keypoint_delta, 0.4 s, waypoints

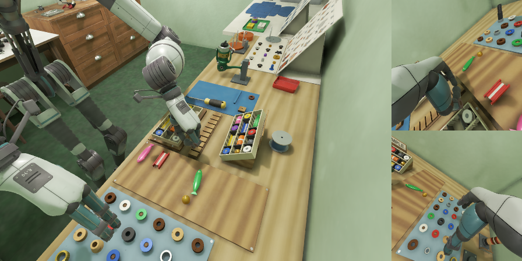R -246 410 162, 0 100 0, 89 0 -45, 119, tips 21 -14 152, 30 130 154, 6 130 155. L -44 534 447, 3 100 -4, -73 5 68, 8, tips 24 -36 134, 26 -75 136, 9 -55 79. Base. Camera 582, -2 73 69, 100 3 0

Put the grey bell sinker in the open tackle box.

R500500500501501499501501499t500500500i500500500m500500500 L473508573504500494498501514t501493498i501507497m500500500 B499500500
